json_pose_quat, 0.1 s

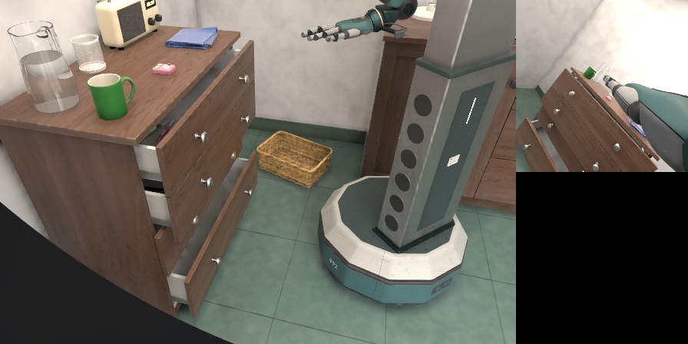R 139 272 885, 14 46 -88, 33 81 48, 28, tips 56 104 74, 26 141 100, 4 153 103. Camera -738 991 1325, 70 -37 -61, -48 -88 -2
{"arm": {"position": [0.139, 0.272, 0.885], "rotation": [0.025, 0.179, 0.952, 0.246], "gripper": 0.028, "thumb": [0.056, 0.104, 0.074], "index": [0.026, 0.141, 0.100], "middle": [0.004, 0.153, 0.103]}}

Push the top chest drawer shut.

{"arm": {"position": [0.139, 0.272, 0.874], "thumb": [0.057, 0.103, 0.074], "index": [0.026, 0.142, 0.098], "middle": [0.004, 0.153, 0.102]}}
